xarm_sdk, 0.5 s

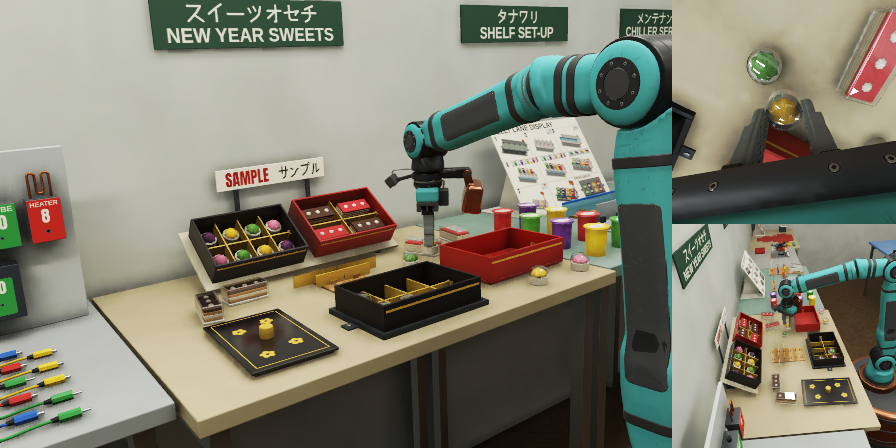R 649 147 905, 0 0 -100, 92 -38 0, 36. Camera -618 602 1246, 96 -18 -22, -20 -98 -7
arm.set_servo_cartesian([648.7, 147.0, 905.1, 180.0, -0.3, 67.5])
arm.set_gripper_position(282)

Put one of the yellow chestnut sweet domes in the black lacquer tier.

arm.set_servo_cartesian([541.4, 229.2, 960.4, 180.2, 0.1, 88.8])
arm.set_gripper_position(252)
